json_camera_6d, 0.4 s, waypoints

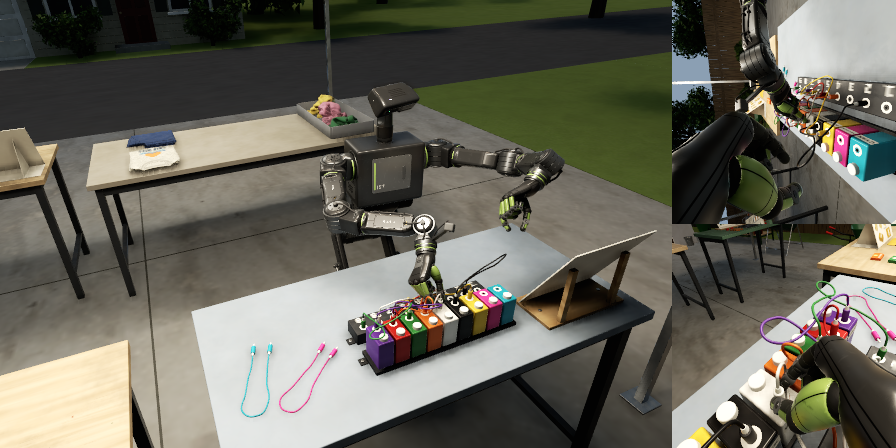R 290 215 1262, 47 88 -5, -72 36 -59, 0, tips 15 39 123, 16 60 125, 7 45 63, -10 43 56, -22 42 51. L 518 9 1302, -4 96 -28, 100 2 -10, 13, tips 15 -27 124, 16 -66 125, 7 -44 74, -10 -40 66, -21 -39 59. Base. Camera 935, -4 -87 -49
{"right": {"position": [0.290, 0.215, 1.262], "rotation": [0.504, -0.313, -0.805, -0.723, 0.357, -0.591], "gripper": 0.000, "thumb": [0.015, 0.039, 0.123], "index": [0.016, 0.060, 0.125], "middle": [0.007, 0.045, 0.063], "ring": [-0.010, 0.043, 0.056], "little": [-0.022, 0.042, 0.051]}, "left": {"position": [0.518, 0.009, 1.302], "rotation": [0.089, 0.279, 0.956, 0.995, 0.016, -0.097], "gripper": 0.013, "thumb": [0.015, -0.027, 0.124], "index": [0.016, -0.066, 0.125], "middle": [0.007, -0.044, 0.074], "ring": [-0.010, -0.040, 0.066], "little": [-0.021, -0.039, 0.059]}, "base": [0.000, 0.000, 0.000]}

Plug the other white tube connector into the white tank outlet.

{"right": {"position": [0.291, 0.215, 1.263], "rotation": [0.516, -0.311, -0.798, -0.711, 0.364, -0.601], "gripper": 0.007, "thumb": [0.016, 0.031, 0.123], "index": [0.016, 0.066, 0.125], "middle": [0.007, 0.045, 0.064], "ring": [-0.010, 0.043, 0.057], "little": [-0.021, 0.042, 0.051]}, "left": {"position": [0.518, 0.008, 1.301], "rotation": [0.082, 0.277, 0.957, 0.996, 0.011, -0.088], "gripper": 0.013, "thumb": [0.015, -0.028, 0.124], "index": [0.015, -0.067, 0.125], "middle": [0.007, -0.044, 0.074], "ring": [-0.010, -0.040, 0.066], "little": [-0.021, -0.039, 0.060]}, "base": [0.000, 0.000, 0.000]}
